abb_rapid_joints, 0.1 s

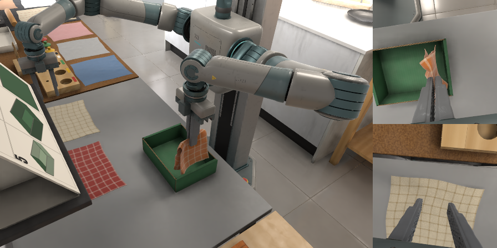R joints 105 31 -107 72 106 -85 -48, 728 -240 873, -1 1 -100, -100 6 1, 50. L joints 138 66 -122 129 112 -88 58, 427 351 942, 0 0 -100, -1 100 0, 3. Torso joints 549. Base. Camera 826 875 1549, -45 -63 -64, -83 55 4
T_ROB_R: MoveAbsJ [105.0,30.6,-107.2,72.2,105.7,-85.0,-47.6], vmax, fine, tool0;
T_ROB_R: g_MoveTo 49.6;
T_ROB_L: MoveAbsJ [137.5,65.9,-122.2,129.3,111.5,-88.3,58.1], vmax, fine, tool0;
T_ROB_L: g_MoveTo 3.3;
Set_torso [548.6];
Set_base [0.0,0.0,0.0];

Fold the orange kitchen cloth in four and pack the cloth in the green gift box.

T_ROB_L: MoveAbsJ [137.4,65.6,-122.1,129.3,111.6,-88.1,58.4], vmax, fine, tool0;
T_ROB_L: g_MoveTo 0.0;
Set_base [-0.1,0.0,0.0];
